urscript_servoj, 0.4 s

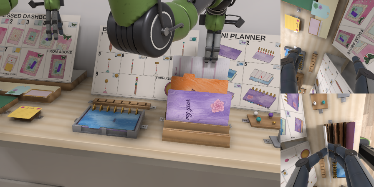R joints 21 13 98 20 -74 151, 583 -374 223, 3 0 -100, -99 -15 -3, 0, tips 0 -6 144, 12 7 146, -12 7 146. L joints -1 19 94 -10 -76 -157, 635 217 247, 0 -9 -100, 93 36 -3, 126, tips 0 75 145, 12 -74 147, -12 -74 147. Torso joints 772. Base. Camera -339 -434 434, 89 28 -35, 31 -95 3
servoj([0.3682, 0.2251, 1.7167, 0.3475, -1.2913, 2.6400]) # right
rq_move(255) # right
set_thumb([0.000, -0.006, 0.144]) # right
set_index([0.012, 0.007, 0.146]) # right
set_middle([-0.012, 0.007, 0.146]) # right
servoj([-0.0192, 0.3314, 1.6486, -0.1805, -1.3315, -2.7405]) # left
rq_move(0) # left
set_thumb([0.000, 0.075, 0.145]) # left
set_index([0.012, -0.074, 0.147]) # left
set_middle([-0.012, -0.074, 0.147]) # left
set_torso([0.772])
set_base([0.000, 0.000, 0.0000])

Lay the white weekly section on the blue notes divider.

servoj([0.2418, 0.2927, 1.9295, 0.1977, -1.6704, 2.6150]) # right
set_thumb([0.000, 0.019, 0.128]) # right
set_index([0.012, -0.015, 0.134]) # right
set_middle([-0.012, -0.015, 0.134]) # right
servoj([-0.0187, 0.3292, 1.6530, -0.1797, -1.3329, -2.7411]) # left
